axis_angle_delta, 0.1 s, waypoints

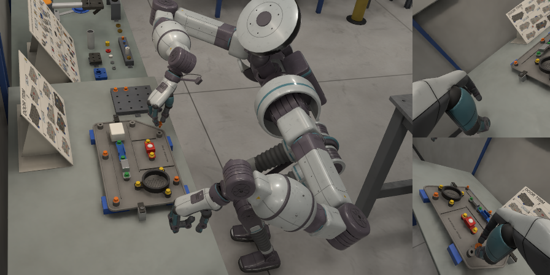R 552 60 116, 0 -1 -100, 82 57 -1, 1, tips 22 43 153, 24 73 155, 9 55 79. L 518 665 193, 1 -1 -100, -100 2 -1, 29, tips 22 -24 153, 22 -93 155, 9 -54 92. Base. Camera 717 1616 1348, -17 -75 -64, -98 14 10

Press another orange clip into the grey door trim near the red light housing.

right position: 0.1 -0.1 -1.5; rotation: 0.90 -0.43 0.05 0.7; gripper: 0.0; thumb: 0.1 0.7 -0.2; index: 0.1 -0.7 -0.2; middle: 0.0 0.0 0.0
left position: -0.1 -0.1 0.0; thumb: 0.0 0.0 0.0; index: 0.0 0.0 -0.1; middle: 0.0 0.0 0.0
base: 0.1 0.0 0.0
